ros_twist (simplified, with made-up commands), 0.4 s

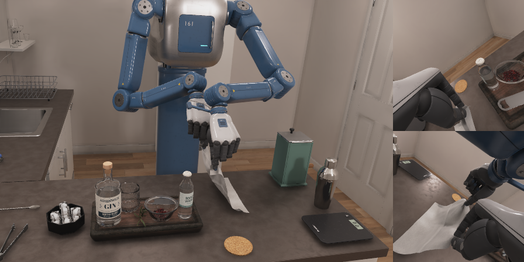R 580 -33 206, 1 1 -100, 100 0 1, 0, tips 22 58 175, 23 79 176, 9 64 89, -14 61 80, -31 59 72. L 773 -33 202, 1 0 -100, -100 -1 -1, 0, tips 21 -54 177, 23 -74 179, 9 -64 89, -15 -61 80, -31 -59 72. Camera 1937 -421 797, -91 24 -35, 23 97 7

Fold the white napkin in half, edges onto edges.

right_twist: {linear: {x: -0.001, y: -0.028, z: 0.173}, angular: {x: 0.00, y: 0.00, z: 0.00}}
right_gripper: {position: 0.001}
right_thumb: {thumb_x: 0.000, thumb_y: 0.000, thumb_z: 0.000}
right_index: {index_x: 0.000, index_y: 0.000, index_z: 0.000}
right_middle: {middle_x: 0.000, middle_y: 0.000, middle_z: 0.000}
right_ring: {ring_x: 0.000, ring_y: 0.000, ring_z: 0.000}
right_little: {little_x: 0.000, little_y: 0.000, little_z: 0.000}
left_twist: {linear: {x: 0.001, y: -0.026, z: 0.174}, angular: {x: 0.01, y: -0.01, z: -0.01}}
left_gripper: {position: 0.000}
left_thumb: {thumb_x: 0.000, thumb_y: 0.000, thumb_z: 0.000}
left_index: {index_x: 0.000, index_y: 0.000, index_z: 0.000}
left_middle: {middle_x: 0.000, middle_y: 0.000, middle_z: 0.000}
left_ring: {ring_x: 0.000, ring_y: 0.000, ring_z: 0.000}
left_little: {little_x: 0.000, little_y: 0.000, little_z: 0.000}
